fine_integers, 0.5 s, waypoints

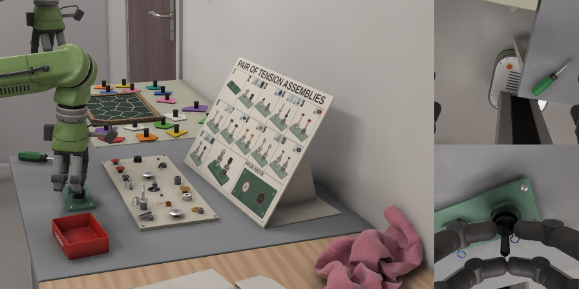R 370 -188 33, -7 2 -100, -27 -96 0, 13, tips 18 -15 130, 18 14 131, -18 7 131, -18 -7 131. L 369 198 201, 0 0 -100, 20 -98 0, 126, tips 18 74 147, 18 -74 147, -18 -74 147, -18 74 147. Base. Camera 261 -1535 587, 28 90 -32, 96 -29 2
36966,-18828,3302,-30989,4334,1098,1277,1839,-1486,13050,1842,1391,13068,-1842,714,13057,-1842,-680,13055,36899,19770,20125,-31234,-3205,74,12610,1842,7400,14657,1842,-7408,14653,-1842,-7408,14653,-1842,7408,14653,0,0,0

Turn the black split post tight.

37774,-17770,3294,-27090,15177,981,0,1838,-884,12772,1842,557,12693,-1842,90,12686,-1842,-56,12684,36904,19815,20087,-31233,-3123,68,12610,1842,7402,14657,1842,-7409,14653,-1842,-7409,14653,-1842,7410,14653,27,19,2
